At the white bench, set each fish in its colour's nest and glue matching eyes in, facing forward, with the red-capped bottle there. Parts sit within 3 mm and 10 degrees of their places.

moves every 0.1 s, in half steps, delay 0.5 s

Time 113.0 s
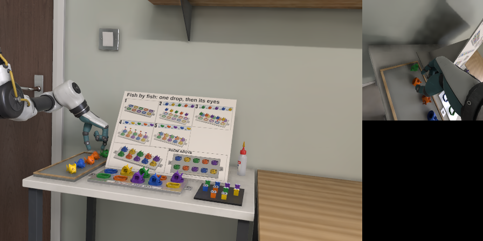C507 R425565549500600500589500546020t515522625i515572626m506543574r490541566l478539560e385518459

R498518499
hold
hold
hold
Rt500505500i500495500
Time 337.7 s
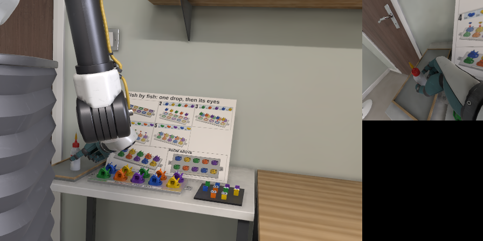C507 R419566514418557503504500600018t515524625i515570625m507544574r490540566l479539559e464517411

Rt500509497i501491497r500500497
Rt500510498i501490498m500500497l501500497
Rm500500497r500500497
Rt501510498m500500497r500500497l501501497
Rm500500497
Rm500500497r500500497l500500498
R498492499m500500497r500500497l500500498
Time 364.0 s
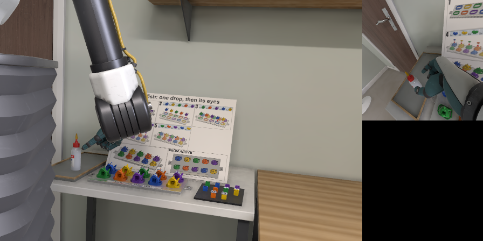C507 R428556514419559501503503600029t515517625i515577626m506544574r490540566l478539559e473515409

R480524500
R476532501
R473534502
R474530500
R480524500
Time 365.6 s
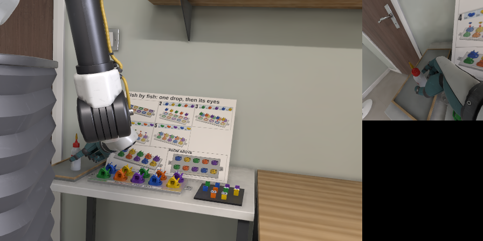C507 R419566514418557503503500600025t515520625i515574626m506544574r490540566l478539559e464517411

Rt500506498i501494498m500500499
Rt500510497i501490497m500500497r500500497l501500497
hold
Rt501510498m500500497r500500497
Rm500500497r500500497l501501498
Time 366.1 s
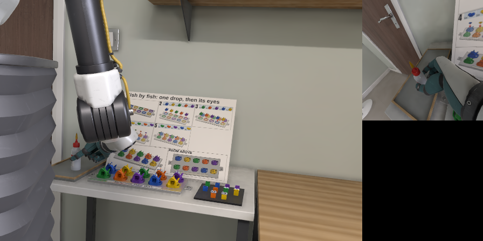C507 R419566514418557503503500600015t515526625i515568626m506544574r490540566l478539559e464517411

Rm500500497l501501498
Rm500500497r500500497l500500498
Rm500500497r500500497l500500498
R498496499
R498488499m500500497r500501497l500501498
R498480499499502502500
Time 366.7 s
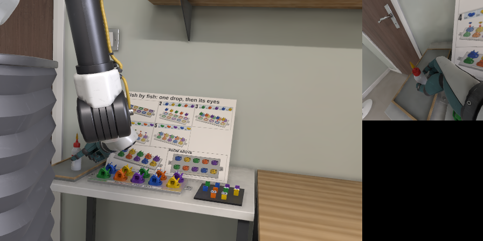C507 R419566514418557503503500600013t515527624i515567625m507544570r490540562l479540556e464517411

R499470497492504508500m500500497l500501498
R500464496485508515500
R502466496476514527500m500501498r499501499l500501499
R501472492468518534500
R502478490462520538500
R500480489459522539500r500502499
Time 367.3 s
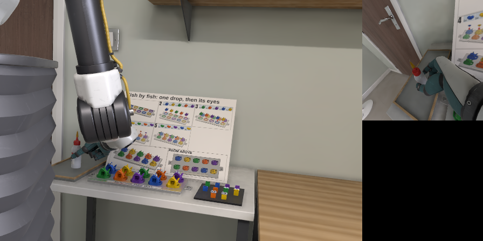C507 R419564514417556503504501600013t515527624i515567625m507544565r490541557l479541552e464517411

R500484489459522541500
R501484487459520541500
R501484487459518539500
R501486487459518539500
R499488487458518538500
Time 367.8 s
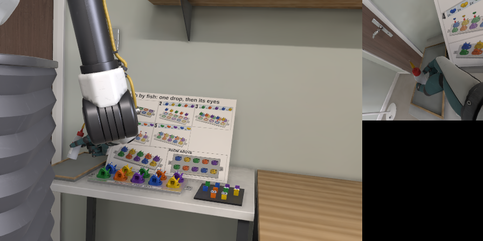C507 R419556513406533504514528595014t515527624i515567625m507545563r490542556l478542551e467517408

R499488487458518538500
R499490487458518538500
R499494487455518540500
R501494487456518538500
R501494487456516538500
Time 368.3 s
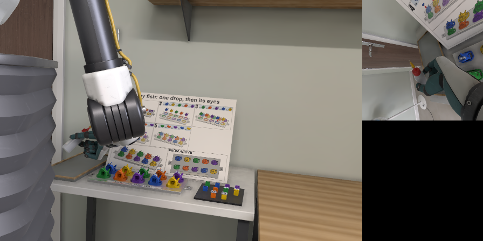C507 R420552510401501515513565575014t515527624i515567625m507545563r490543556l478542551e471516405

R502498486456516538500
R500498485456516538500
R500500485454516537500
R499500487454516537500
R501500487454516537500
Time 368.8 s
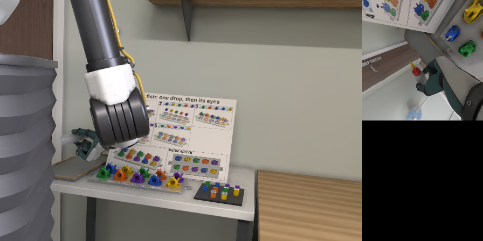C507 R420550508408480533498588547014t515527624i515567625m507545563r490543556l478542551e473516401

R501502487457516536500
R504502486454514537500
R503502488454514537500
R505502487455514535500
R505506487455514533500
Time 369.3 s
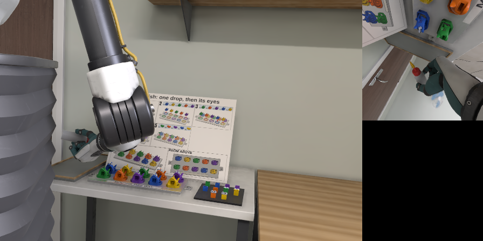C507 R422549505425469558468594508014t515527624i515567625m507545563r490543556l478542551e476515397

R511510489463510526500
R516514494474508520500
R517516496486504512500
R512512497494502504500
R505506498
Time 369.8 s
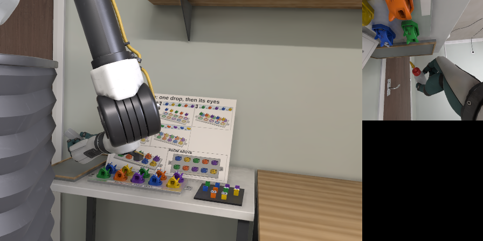C507 R424551502443476579439577479014t515527624i515567625m507545563r490543556l478542551e478514394

hold
R497498501500500500500
hold
hold
hold
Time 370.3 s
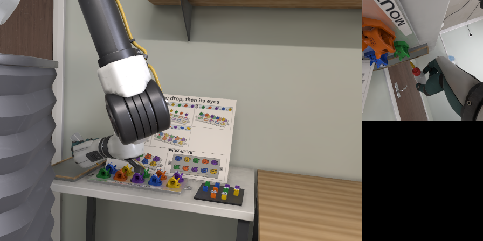C507 R428555501450483585429564471014t515527624i515567625m507545563r490543556l478542551e482512394

R504502502
R510504502
R511506500
R507506499
R503504499
R503502499
hold
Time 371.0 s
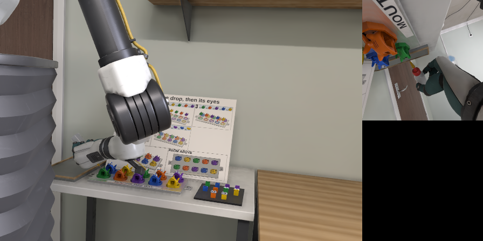C507 R428555501450483585429564471014t515527624i515567625m507545563r490543556l478542551e482512394

hold
hold
R493492501
R488486503503500499500
R481482505509496493500
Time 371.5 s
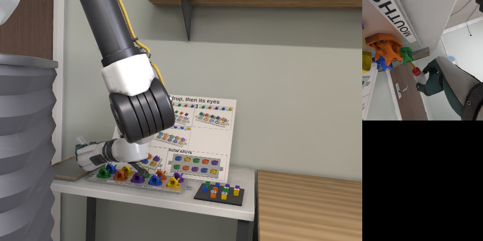C507 R431557501450483585429564471014t515527624i515567625m507545563r490543556l478542551e484511395

R477480508519494486500
R478480510532490477500
R484482513539488469500
R488486512545484465500
R490488513545484465500
R491490511545486465500
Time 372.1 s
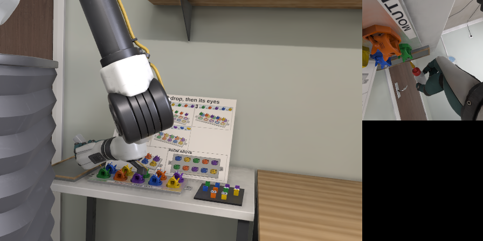C507 R429556501450482584429565472014t515527624i515567625m507545563r490543556l478542551e483512395

R490488513546486463500
R490488513546484463500
R490490513546484463500
R493492512546484463500
R493492512546484463500
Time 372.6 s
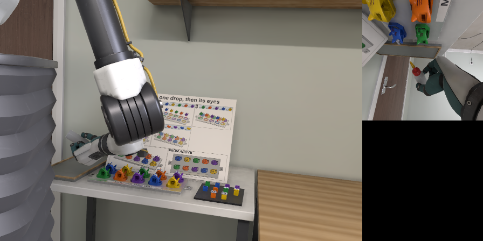C507 R425551503435471571450586489014t515527624i515567625m507545563r490543556l478542551e479513396

R492494514546484463500
R492496514544484462500
R494498515544484462500
R495500513543484460500
R495504513543484460500
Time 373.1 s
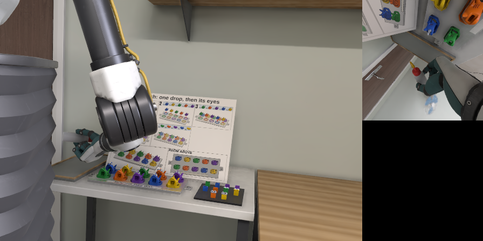C507 R422549506416471546481595525014t515527624i515567625m507545563r490543556l478542551e476515399

R495504513543482460500
R495504513542482462500
R495506513542482462500
R495506513543482460500
R495508511541480459500
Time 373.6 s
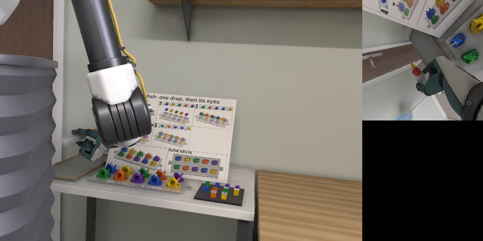C507 R421549508404485525503582557014t515527624i515567625m507545563r490543556l478542551e474516402

R493508510541480459500
R493510510541478459500
R493512510539480460500
R492516508535480463500
R493522506529484469500
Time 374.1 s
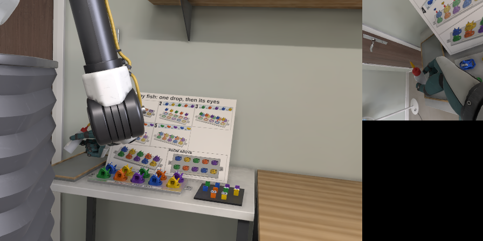C507 R420553511402517508516547587014t515527624i515567625m507545563r490543556l478542551e470516406

R497530503520488478500
R497528501511494489500
R498520499
R498510499501500498500
hold
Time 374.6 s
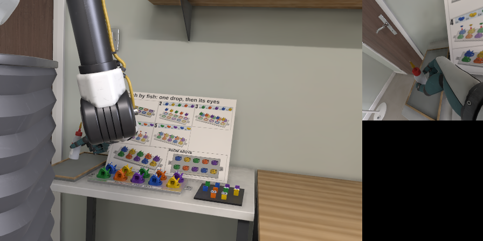C507 R419557513411545503510513599014t515527624i515567625m507545563r490543556l478542551e466517409

hold
hold
R498498499
R498502499
R498504499
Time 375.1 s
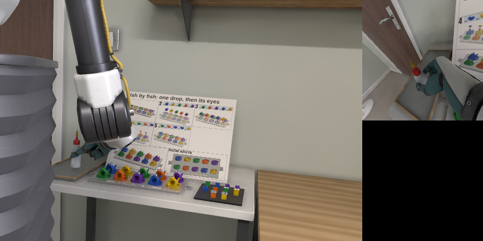C507 R419564514417556503503500600014t515527624i515567625m507545563r490543556l478542551e464517411

R498506499
R498506499
Rt500507499i501493499
Rt500502500i500498500
R498498499t500499500i500501500
Rt500497500i500503500
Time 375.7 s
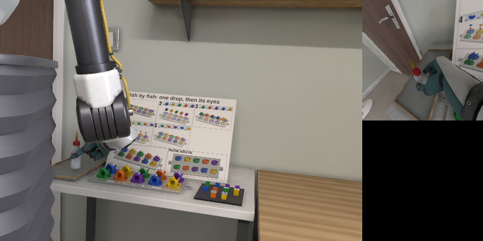C507 R419565514418557503503500600014t515527624i515567625m507545563r490543556l478542551e464517411

Rt500495500i500505500
Rt500489500i500510500m500499505r500498504l500498504
Rt500492500i500507500m500499506l500499503
Rm500500506r500498507l501498506
Rm499500506r500500504
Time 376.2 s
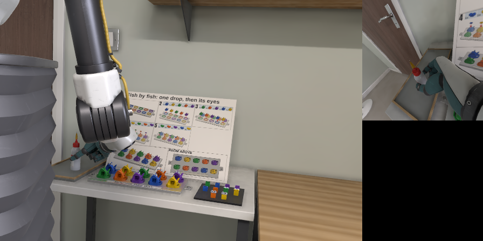C507 R419566514418557503503500600015t515527625i515568626m507545563r490543556l478542551e463517411

Rm499500505r500500502l500500503
Rm500499505r500500502l500500502
Rm500500502r500500502l500500502
Rm500500501
Rr500500502
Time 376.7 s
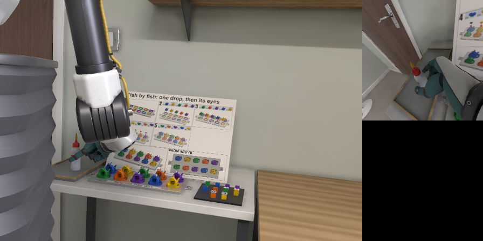C507 R419566514418557503503500600029t515517625i515577625m507544568r490541560l478540554e463518411

hold
Rr500499501
R503492499r500499501
R507484499
R518472499
R531456498498500499500
R550452495492500494500t500512500i500488500
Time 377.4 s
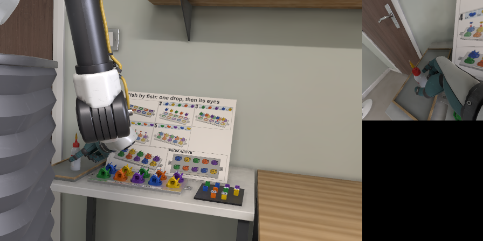C507 R419566514418557503503500600029t515516625i515577625m506544574r490541565l478539559e463518411

R567458490482502490500
R584472486472504484500t500512500i500487500
R599488481464508478500t501502499i501496499
R607500478460512472500t501506498i501492498m500500499r500500498l501500499
R610504475459518469500t500504500i500497500m500500501r500501500l500500501
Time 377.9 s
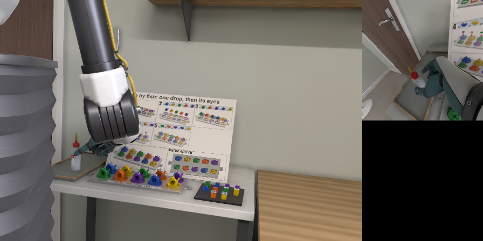C507 R424560514418557502503501600029t515517625i515577625m506544574r490540566l478539559e468517410

R610506475461522468500t500502501r500500501
R609506473463528469500t500501501i500500501m500500501r500500501l500500501
R609506473466532468500t500502499i501497499
R608506470467536466500t500501500i500499500
R609506468471540466500
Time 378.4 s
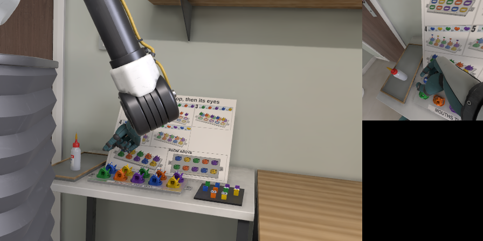C507 R449557509429570490513527595008t516530624i516562624m506544573r490540565l479539559e485510410

R609504468474542465500
R607504467478546465500i500501500
R605504467481548464500
R604506464485550463500
R603504463487552464500
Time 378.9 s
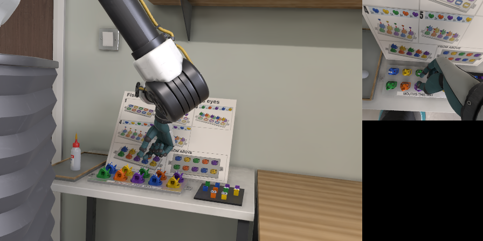C507 R478559502447583483548546575005t515533624i516560625m506544574r490540566l479539560e498502410

R599504462491554464500
R594502464496554464500
R590504462501554461500
R580506465505552463500
R568512468505546467500
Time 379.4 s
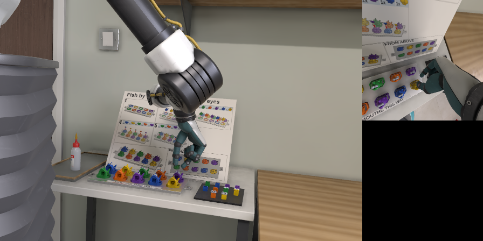C507 R507561493468594486585535539006t515532625i516561625m506544574r490540566l479539560e504497409

R552518474507538473500
R534524482506526481500
R513524490505514489500
R503514499
hold
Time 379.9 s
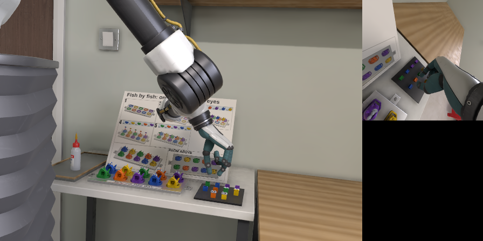C507 R529563485491599494600509498006t515532625i516561625m506544574r490540566l479539560e504498408

R498498499
hold
hold
R497504501
R497512501
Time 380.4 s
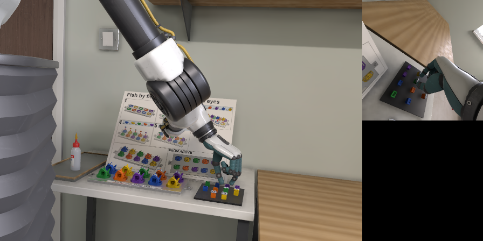C507 R538568481505600499597495478006t515532625i516561625m506544574r490540566l479539560e499502409

R498514499
R498512499
R497508501
R497506501
hold
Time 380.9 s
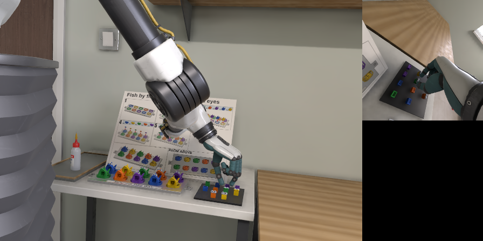C507 R538569481505600499597495478006t515532625i516561625m506544574r490540566l479539560e498502409

Rt500501500
hold
Rt500504499i500497499m500500499r500500499l500500499
Rm500500498r500500498l500500498
Rt500504499m500500497r500500497
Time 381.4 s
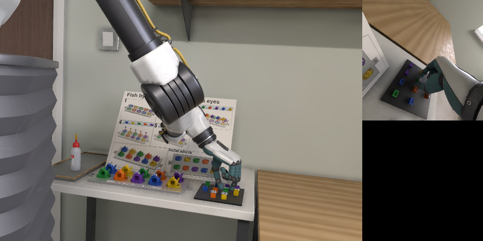C507 R538573481505600499597495478006t515532625i516561625m506544574r490540566l479539560e496504410

Rm500500497l501500498
hold
Rr500501499
hold
hold
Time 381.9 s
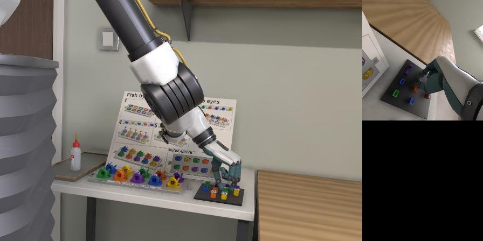C507 R538573481505600499597495478005t515533625i516561625m506544574r490540565l478539559e496504410

R498494499
R498490499
R497484501
R497480501
R500476500
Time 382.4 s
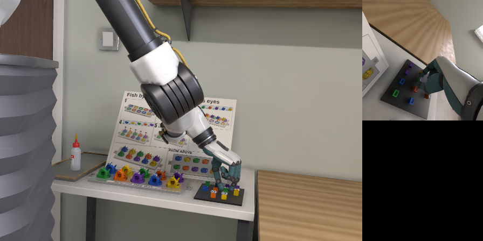C507 R538573481505600499597495478005t515533625i516561625m506544571r490541563l479539557e496504410

R500476500
R498484499
hold
hold
R490494504497494503500
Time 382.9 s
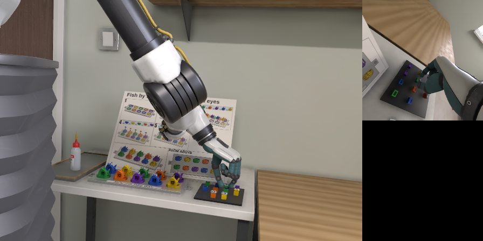C507 R537570481505600499597495478005t515533625i516561625m506544571r490541563l479539557e497503409

R479492508490484509500
R461488514483472515500
R448486519477460518500
R438486519475452524500
R434486522474448526500
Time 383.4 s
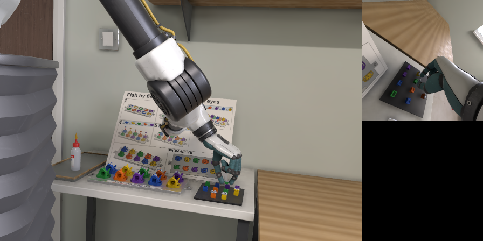C507 R538568481505600499597495478005t515533625i516561625m506544571r490541563l479539557e499502409

R433488519476446525500
R433490519478444526500
R432490517480444526500
R434488518483444525500
R432488517485444524500
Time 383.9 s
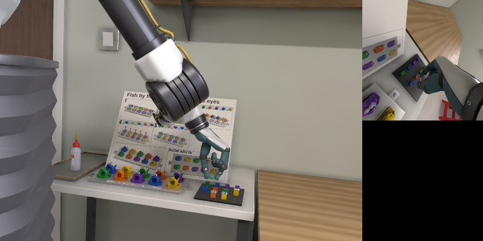C507 R527566484494598484600507505005t515533625i516561625m506544571r490541563l479539557e498502411

R433490515487442525500
R431492514490440524500
R432492512492442523500
R430492512494440524500
R434492513496440524500
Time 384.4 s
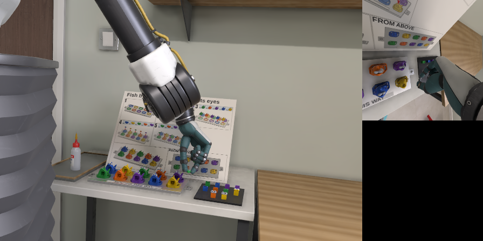C507 R509563489487590459579535550005t515533625i516561625m506544571r490541563l479539557e495504414

R432494512499440523500
R433492510501440522500
R433494509504440521500
R433494509504438521500
R433494509506440522500
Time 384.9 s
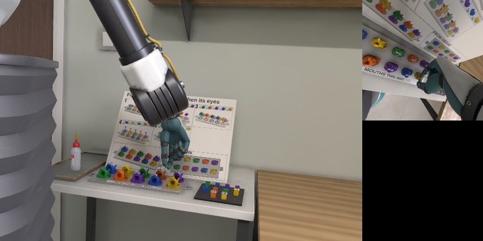C507 R492561492494584446536552578005t515533625i516561625m506544571r490541563l479539557e489507418

R436492508508440521500
R437494506511440520500
R437494506513440521500
R437494506516442520500
R439496505516442518500
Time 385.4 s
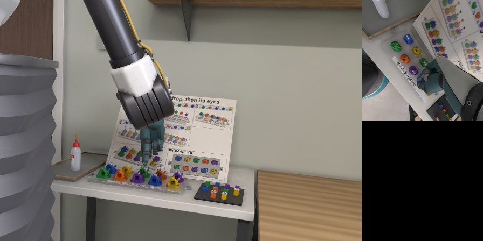C507 R476560494507585448481553583005t515533625i516561625m506544571r490541563l479539557e483509420

R442498504518442519500
R444498504520442519500
R448500504521442518500
R452502501522444516500
R461512501521454513500
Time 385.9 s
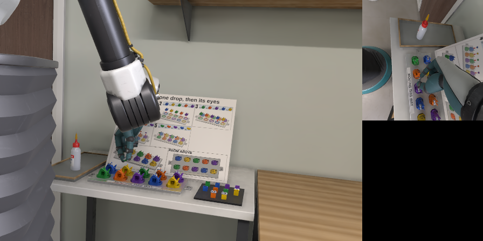C507 R460560497515592464433536565005t515533625i516561625m506544571r490541563l479539557e476512422

R471520501516464509500
R483524499510478507500
R492518499
R499510497502498501500
hold
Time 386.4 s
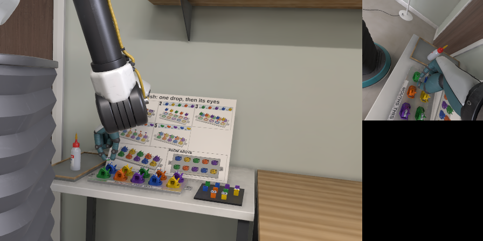C507 R447561499513598488405516527005t515533625i516561625m506544571r490541563l479539557e470514422

hold
hold
R498500504487502501500
R499502508473504502500
R499504513466506503500
